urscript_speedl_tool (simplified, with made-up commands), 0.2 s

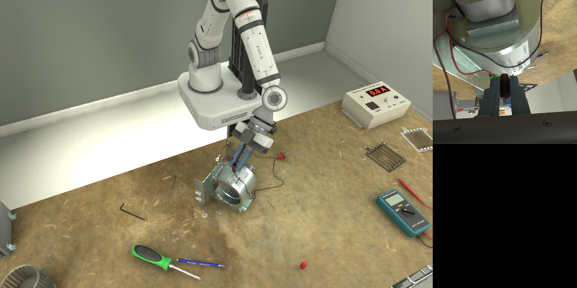R 55 705 555, -48 70 -52, 73 -1 -69, 13. Camera 863, 0 74 67, 100 1 0

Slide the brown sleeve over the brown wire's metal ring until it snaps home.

speedl(in_tool([-0.008, 0.003, 0.021, 0.00, 0.00, 0.00]), a=5)
rq_move(234)
